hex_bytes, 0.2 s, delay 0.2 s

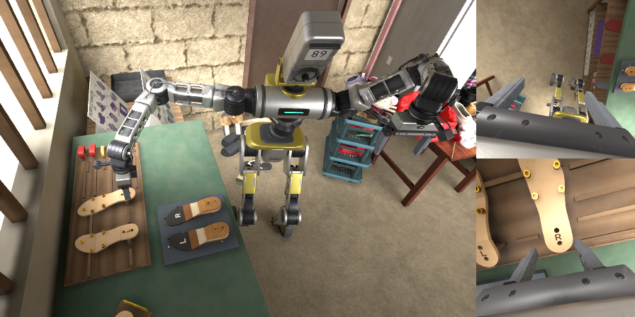R -370 917 683, -8 100 -2, -29 0 96, 67. L 497 557 591, 0 100 0, -100 0 -4, 110. Base. Camera 1787, 5 72 69, 100 -6 0

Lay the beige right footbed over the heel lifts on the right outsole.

809809807800800800636800800800800800800000800800800
